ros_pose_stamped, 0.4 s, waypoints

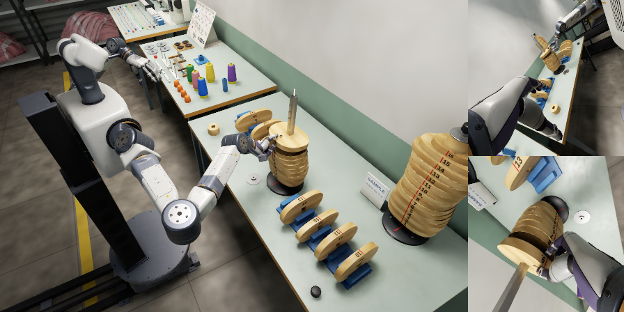R 524 -440 274, 100 7 1, 1 -1 -100, 13, tips 16 26 125, 15 62 125, 6 45 63, -10 43 56, -22 42 51. L 354 251 334, 12 -32 -94, -32 88 -34, 96, tips 15 12 123, 21 -106 124, 4 -106 125, -13 -107 122, -28 -104 102. Base. Camera -110 -998 998, 44 58 -69, 76 -65 -6
right_pose: {position: {x: 0.5236, y: -0.4401, z: 0.2739}, orientation: {x: -0.518, y: 0.476, z: -0.487, w: 0.517}}
right_gripper: {position: 0.0126}
right_thumb: {thumb_x: 0.0157, thumb_y: 0.0260, thumb_z: 0.1248}
right_index: {index_x: 0.0154, index_y: 0.0618, index_z: 0.1251}
right_middle: {middle_x: 0.0061, middle_y: 0.0454, middle_z: 0.0626}
right_ring: {ring_x: -0.0101, ring_y: 0.0434, ring_z: 0.0556}
right_little: {little_x: -0.0218, little_y: 0.0416, little_z: 0.0512}
left_pose: {position: {x: 0.3544, y: 0.2513, z: 0.3338}, orientation: {x: -0.172, y: 0.970, z: -0.171, w: 0.030}}
left_gripper: {position: 0.0960}
left_thumb: {thumb_x: 0.0150, thumb_y: 0.0120, thumb_z: 0.1231}
left_index: {index_x: 0.0211, index_y: -0.1057, index_z: 0.1242}
left_middle: {middle_x: 0.0040, middle_y: -0.1062, middle_z: 0.1253}
left_ring: {ring_x: -0.0125, ring_y: -0.1069, ring_z: 0.1215}
left_little: {little_x: -0.0281, little_y: -0.1044, little_z: 0.1022}
base: {forward: 0.0000, left: 0.0000, turn_left: 0.000}

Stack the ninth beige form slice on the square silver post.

right_pose: {position: {x: 0.5236, y: -0.4403, z: 0.2728}, orientation: {x: -0.521, y: 0.474, z: -0.484, w: 0.519}}
right_gripper: {position: 0.0183}
right_thumb: {thumb_x: 0.0147, thumb_y: 0.0250, thumb_z: 0.1238}
right_index: {index_x: 0.0148, index_y: 0.0733, index_z: 0.1246}
right_middle: {middle_x: 0.0062, middle_y: 0.0438, middle_z: 0.0696}
right_ring: {ring_x: -0.0100, ring_y: 0.0415, ring_z: 0.0627}
right_little: {little_x: -0.0219, little_y: 0.0403, little_z: 0.0557}
left_pose: {position: {x: 0.3549, y: 0.2508, z: 0.3334}, orientation: {x: -0.176, y: 0.969, z: -0.171, w: 0.031}}
base: {forward: -0.0006, left: 0.0002, turn_left: 0.000}
